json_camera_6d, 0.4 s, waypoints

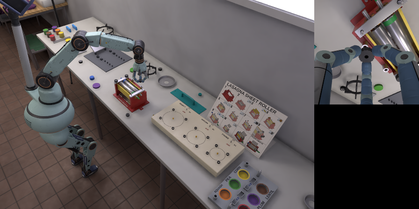R -115 -170 1694, -1 72 69, -88 -33 34, 22, tips 0 -19 146, 16 9 147, -16 10 146. Base. Camera 1250, 0 -72 -69
{"arm": {"position": [-0.115, -0.170, 1.694], "rotation": [-0.476, 0.603, -0.640, -0.880, -0.333, 0.340], "gripper": 0.022, "thumb": [0.000, -0.019, 0.146], "index": [0.016, 0.009, 0.147], "middle": [-0.016, 0.010, 0.146]}, "base": [0.000, 0.000, 0.000]}

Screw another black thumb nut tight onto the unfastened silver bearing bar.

{"arm": {"position": [-0.103, -0.139, 1.697], "rotation": [-0.329, 0.647, -0.688, -0.944, -0.228, 0.237], "gripper": 0.007, "thumb": [0.000, -0.013, 0.144], "index": [0.009, 0.004, 0.143], "middle": [-0.011, 0.006, 0.144]}, "base": [0.000, 0.000, 0.000]}
